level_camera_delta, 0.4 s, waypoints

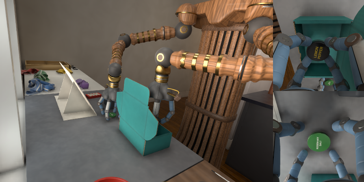R -107 444 904, 0 100 0, 98 0 -21, 90, tips 0 -55 179, 55 0 179, 0 55 179, -55 0 179. L 125 326 661, 1 100 0, -22 0 -98, 49, tips 0 33 179, 34 0 178, 0 -36 178, -35 0 178. Base. Camera 1323, 3 29 96, 99 -11 0

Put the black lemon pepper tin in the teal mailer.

R499500500t500500500i500500500m500500500r500500500 L481569515500500501485t500488495i484499493m499518492r516500492 B500500500
